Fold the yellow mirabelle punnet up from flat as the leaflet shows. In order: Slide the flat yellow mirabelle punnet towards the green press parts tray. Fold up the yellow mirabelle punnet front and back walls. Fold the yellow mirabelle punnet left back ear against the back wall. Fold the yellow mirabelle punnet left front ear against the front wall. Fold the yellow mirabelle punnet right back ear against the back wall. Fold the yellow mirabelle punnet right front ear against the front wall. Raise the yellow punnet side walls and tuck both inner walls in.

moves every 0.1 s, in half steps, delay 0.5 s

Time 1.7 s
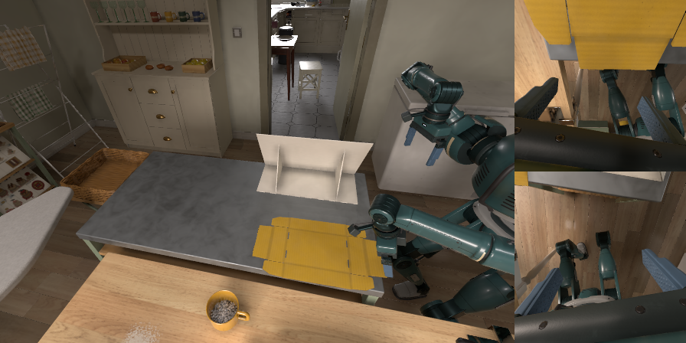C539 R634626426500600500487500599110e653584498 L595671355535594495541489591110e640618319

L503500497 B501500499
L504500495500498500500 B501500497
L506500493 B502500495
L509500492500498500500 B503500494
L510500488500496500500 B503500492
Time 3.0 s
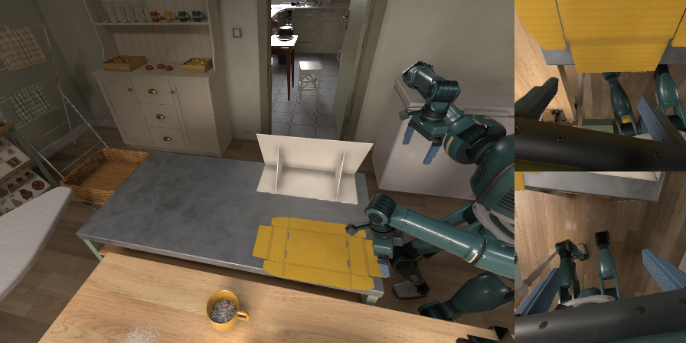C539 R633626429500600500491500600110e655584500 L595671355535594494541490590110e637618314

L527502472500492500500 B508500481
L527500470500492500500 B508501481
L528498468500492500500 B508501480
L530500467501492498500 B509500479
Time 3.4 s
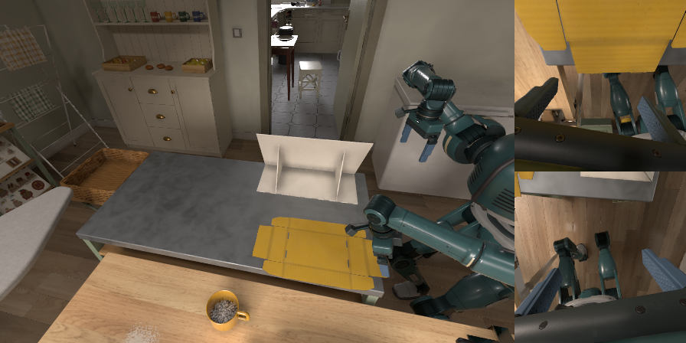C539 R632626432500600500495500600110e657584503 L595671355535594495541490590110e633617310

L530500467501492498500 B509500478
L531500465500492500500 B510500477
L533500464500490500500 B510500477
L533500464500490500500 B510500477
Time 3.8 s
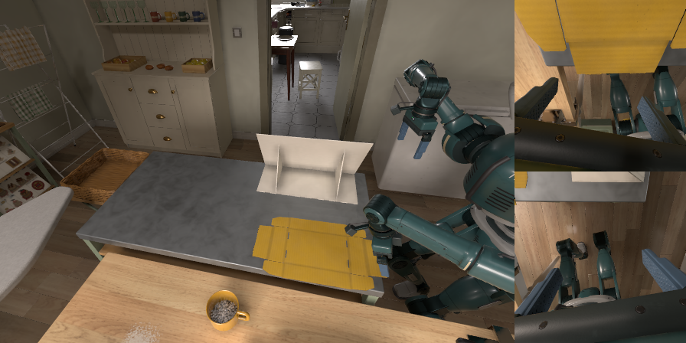C539 R630626436500600500501500600110e660584505 L595671355535594494542490590110e628617305

L533500464500492500500 B510500476
L534500462501492498500 B510500476
L534500462501490498500e534496456 B510500476
L534500462500490500500 B510500476
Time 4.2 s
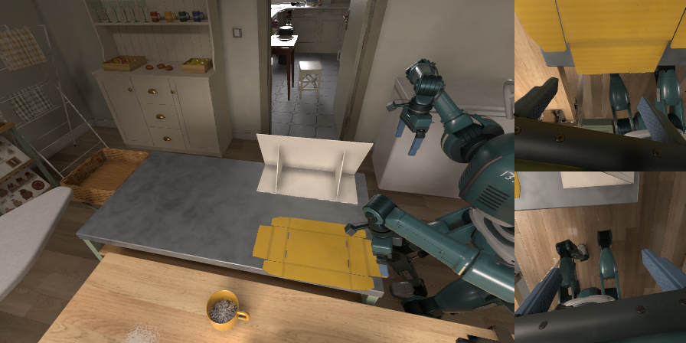C539 R629626442500600500508500600110e663584509 L595671356535594494542490590110e623617301

L536498462498490499500 B510500475
L533500464498490499500 B510500476
L533500464500490500500 B510500476
L533500464501490498500 B510500476
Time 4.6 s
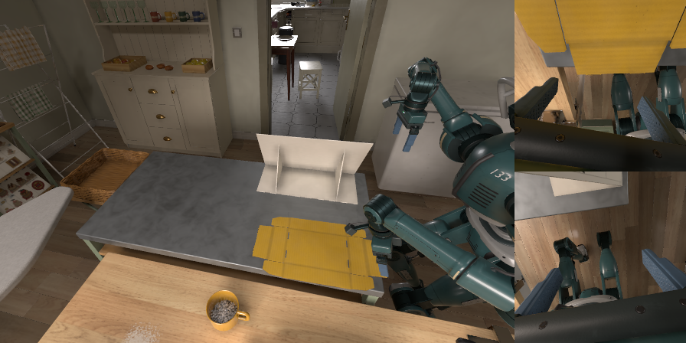C539 R628626448500600500515500599110e667584512 L595672356535594495542489590110e618617297

L533500464501492498500 B510500476
L531500463500492500500 B510500477
L531500465500492500500 B510500478
L530500467500492500500 B509500479
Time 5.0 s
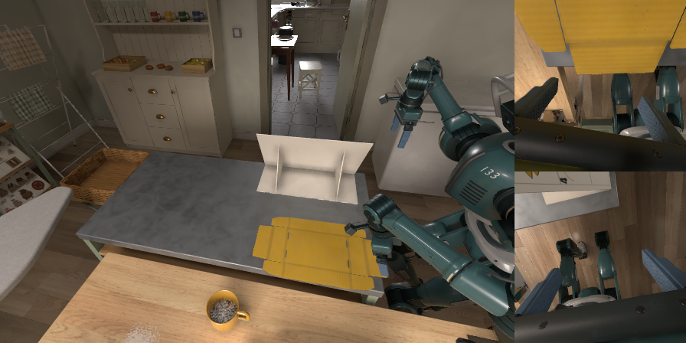C539 R628626454500600500522500597110e672584515 L595672356535594494542490590110e614618295

L530500467498492499500 B509500479
L528500468498492499500 B508500479
L525500470501492498500 B508500480
L525500472501492498500 B508500482
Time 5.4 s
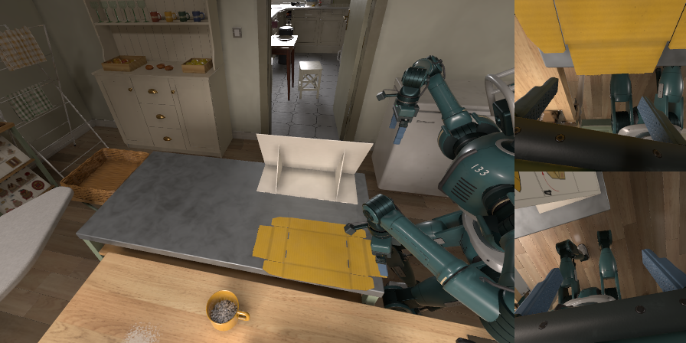C539 R628626460499600500529500596110e676584517 L594671356535594495542490590110e610620293

L524500474500492500500 B508500483
L524500476500494500500 B507500484
L522498475500494500500 B506501485
L519500478 B506501486
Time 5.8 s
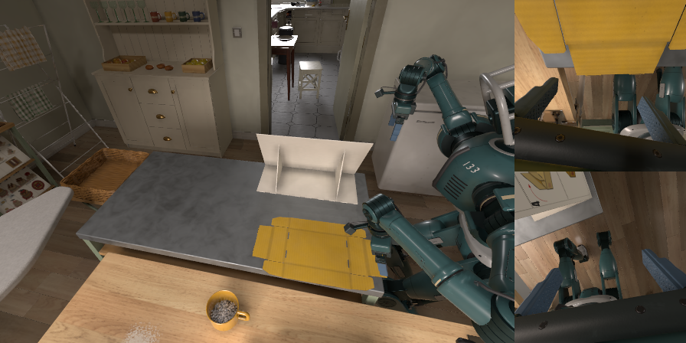C539 R628626465500600500535500594110e680584519 L594672356535594494543490590110e607623292

L516500480500496500500 B505500487
L515500484500496500500 B505500488
L515500485500496500500 B504500490
L513500485501496498500 B504500492
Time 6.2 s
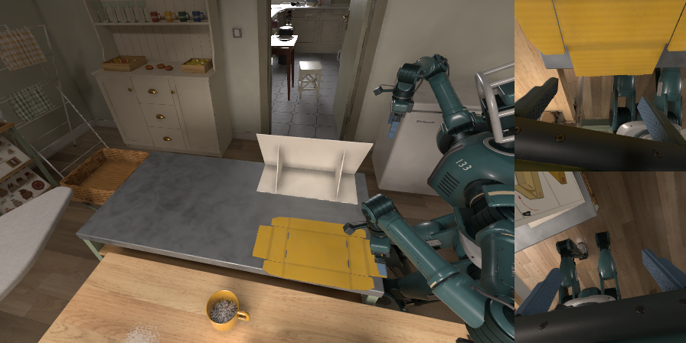C539 R628626469499600500540500592110e683584521 L594672357535594494542490590110e606625292

L510500488 B503500493
L509500492498498499500 B502500494
L506500493 B502500495
L504500495500498500500
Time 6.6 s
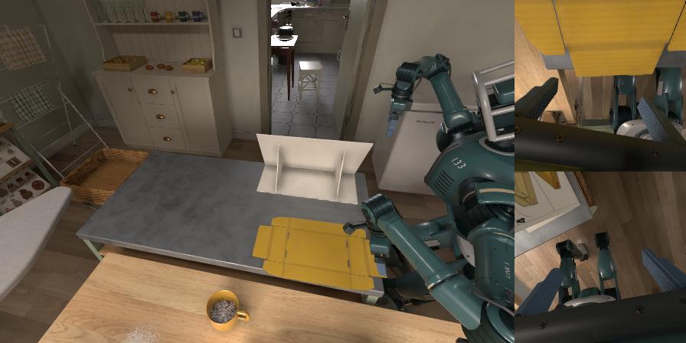C539 R629626472499600500544500590110e685584521 L594671357534594494543490590110e605626292

hold
hold
hold
L500500500
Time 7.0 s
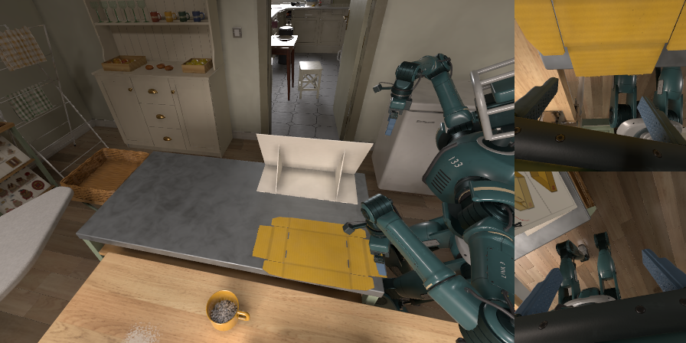C539 R629626474499600500546500589110e686584522 L594671357535593494543490590110e604627292

hold
hold
L511526491500512500500
L520552483500526500500
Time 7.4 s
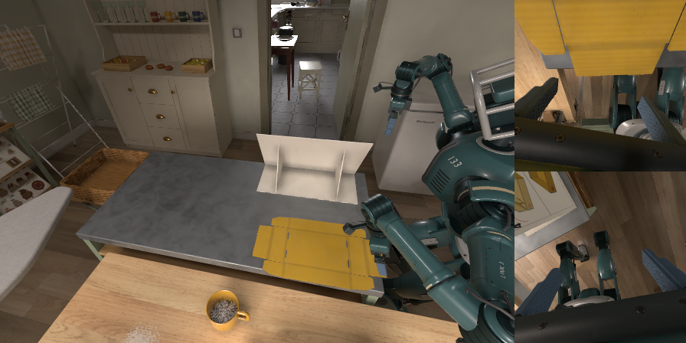C539 R629626474499600500546500589110e686584522 L594671357535593494542490590110e605627292

L518554482500530500500
L512544489500526500500
L504530495500516500500
L500518500
L498514501502500501500
hold
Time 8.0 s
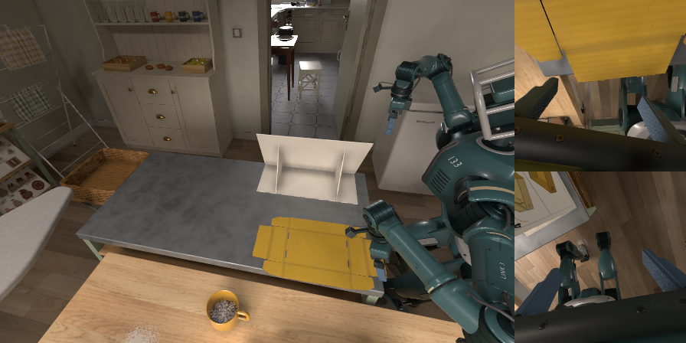C539 R629626474499600500546500589110e686584522 L597680354534593489556489582110e606629291

hold
hold
hold
hold
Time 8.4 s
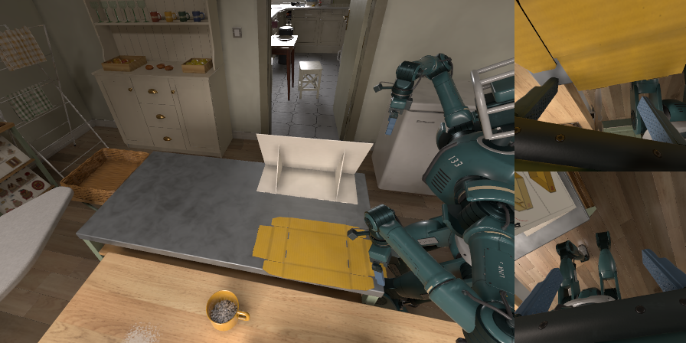C539 R629626474499600500546500589110e686584522 L598683353532593485561492579109e605629291

R494498498
hold
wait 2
L489508503
L477506506
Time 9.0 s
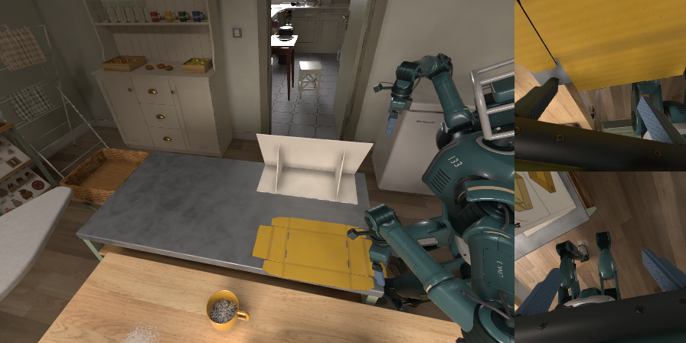C539 R629626474499600500546500589110e686584522 L598683353532594484561493579109e605629291

L462506510
L451506511
L446508514
L444508515506504502500
R496502499 L444514519498504508500
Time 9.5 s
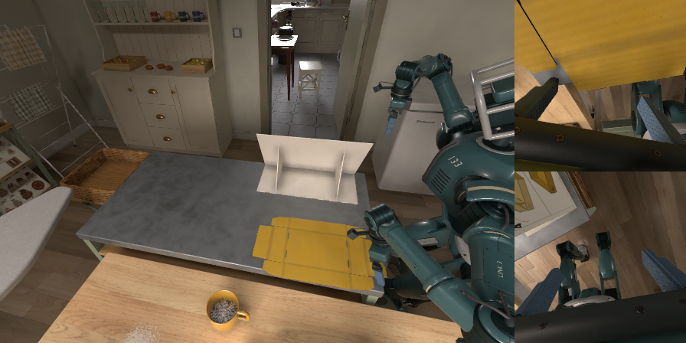C539 R629626474499600500546500589110e686583522 L597683353533593484560492579109e604629292

L448518522490504514500
L447516526497500516500
L437514530506494514500
L425514535506488514500e473488528
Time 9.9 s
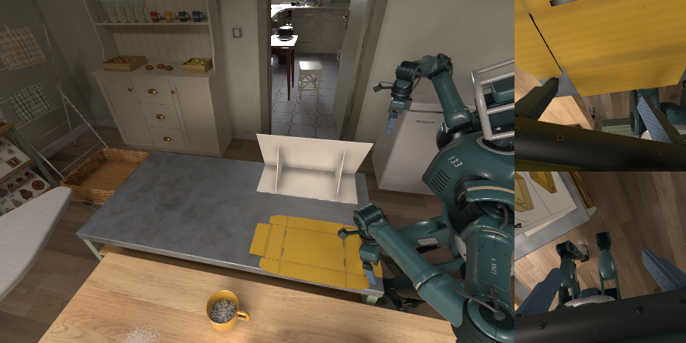C539 R629626474499600500546500589110e686583522 L589683355533593485559492580109e599628295

L411514541508486517500
L405514541508490517500
L405512539506496516500
L404514543508500517500
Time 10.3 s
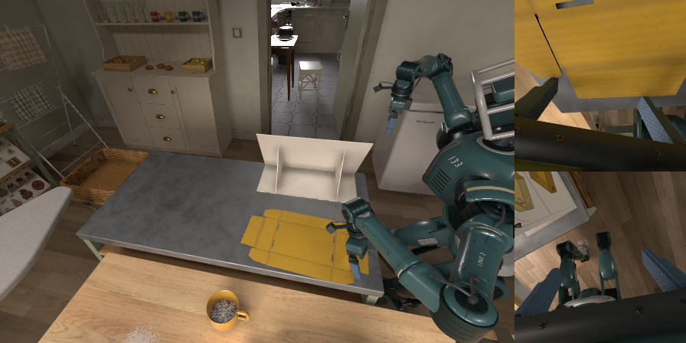C539 R629626474499600500546500589110e686583522 L579684359527595482560499580110e592627301

L410512538508498517500
L410512538506498516500
L410512537506498514500e472494546
L410512538506498514500
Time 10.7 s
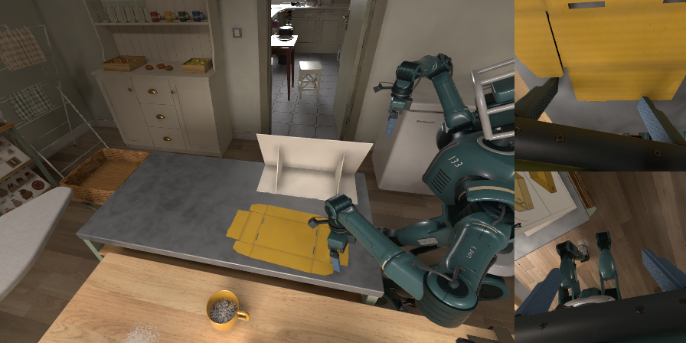C539 R629626474499600500546500589110e686584522 L561684368519598489554499584110e585625309

L412512539506498516500
L409512542508500517500
L414510538508500517500
L437508530512500524500
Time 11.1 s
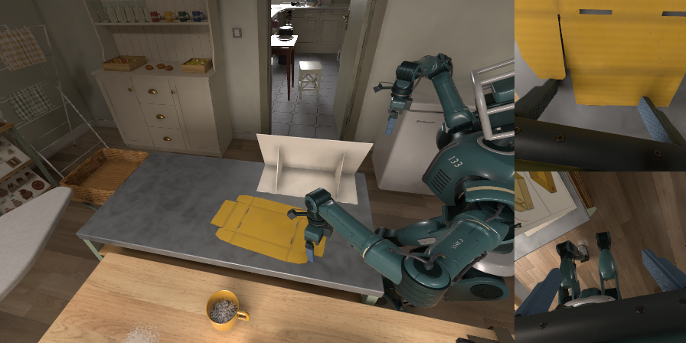C539 R629626474499600500546500589110e686583522 L543685376510599495555498584110e579624319

L498502499500500500500
hold
hold
hold
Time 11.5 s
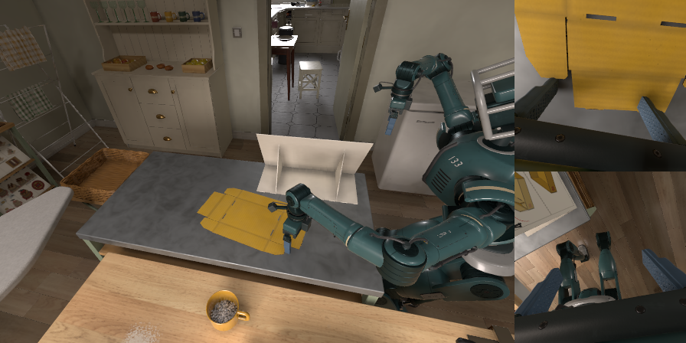C539 R629626474499600500546500589110e686583522 L524685384500600501554499584110e573625330

hold
L500500500500500500482
L500492500
L502484501501498502500
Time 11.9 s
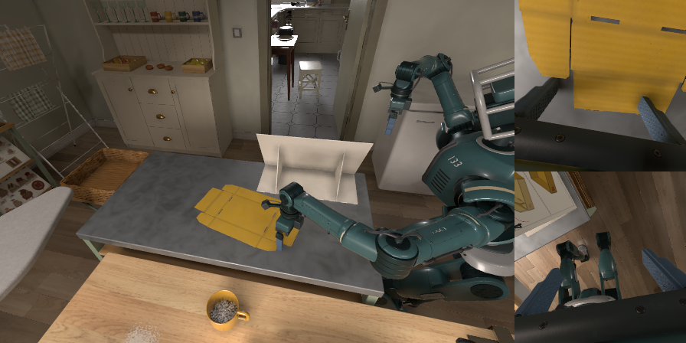C539 R629626474499600500546500589110e686583522 L522685386499600502555498584110e573625330

L512482508507496512500
L526486512512494522500
L531488515515492527500
L531488515515492527500
L530488517515492527500
L529490515517492528500
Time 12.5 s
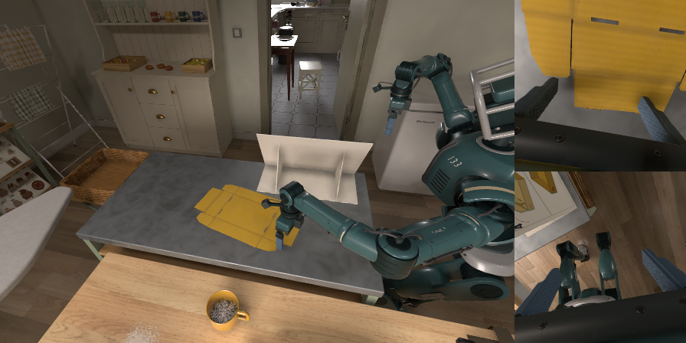C539 R629626474499600500546500589110e686583522 L523683386497600503554499584110e574624327

L523498507517496528500
L513506499516500525500
L507512496515500527500
L507514496515500527500
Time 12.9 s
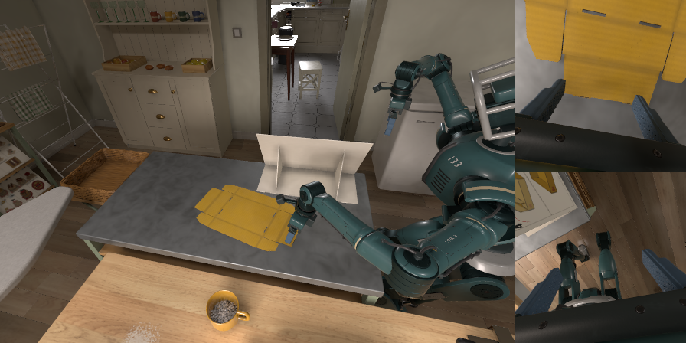C539 R629626474500600500546500589110e686583522 L529680389476596513549501587092e580624316

L504518499511500518500
L498522501505500510500
L497516503503502505500
hold
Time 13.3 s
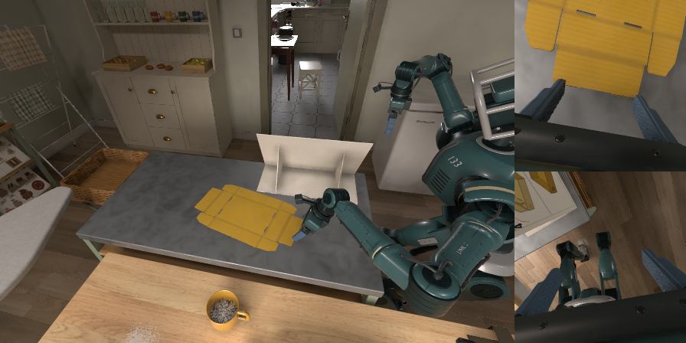C539 R629626474500600500546500589110e686583522 L533680390456587523547500588092e586627308

hold
hold
hold
R500500500
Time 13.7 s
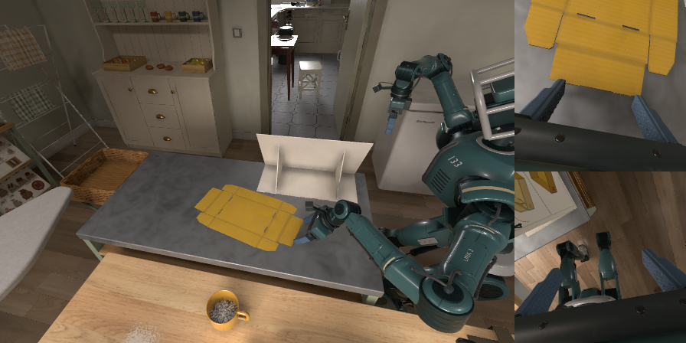C539 R629626474499600500546500589110e686583522 L534684390446579529547500588092e589629305

R501502502
hold
R500500500
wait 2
L486506504
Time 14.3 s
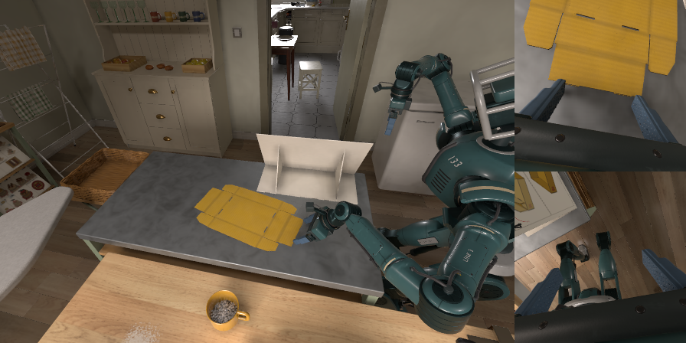C539 R629626474499600500546500589110e686584522 L534684390445578529547500588092e589629305

L473506507501500498500
L456506516501498498500
L442506527502496501500
L432506534501496502500e464496546
L425506535501496502500e462496553
L421508537501494502500e464500558
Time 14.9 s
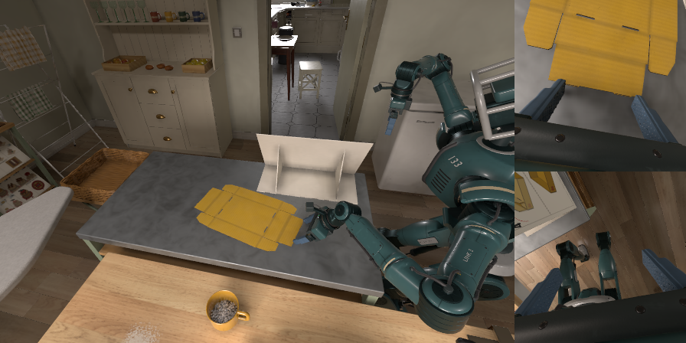C539 R629626474499600500546500589110e686584522 L532684390445579528547501588092e588629306

L418508539501492504500e465504565
L419510541503492503500e468506568
L420510539503492503500
L420510539503492503500
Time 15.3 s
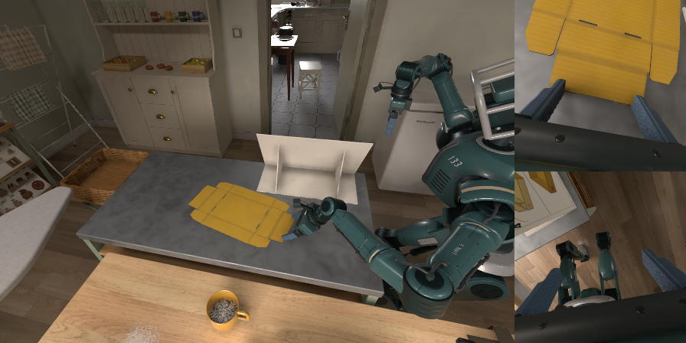C539 R629626474499600500546500589110e686583522 L520683396444578528544500590092e580628316

L422510540503492503500
L427510537503492503500
L432508534503492503500
L439510530501492502500
